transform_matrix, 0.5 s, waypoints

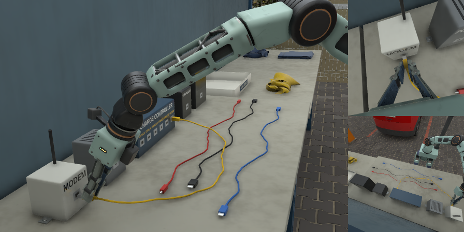R 684 370 922, 50 0 -87, 0 -100 0, 14. Base. Camera 202 1003 1345, 37 -88 -31, -92 -38 -4
matrix: 0.867 0.005 0.498 0.684 0.006 -1.000 0.000 0.370 0.498 0.003 -0.867 0.922; gripper: 0.014
base: 0.000 0.000 0.000

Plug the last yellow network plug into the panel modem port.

matrix: 0.858 -0.001 0.513 0.704 0.002 -1.000 -0.005 0.370 0.513 0.005 -0.858 0.925; gripper: 0.000
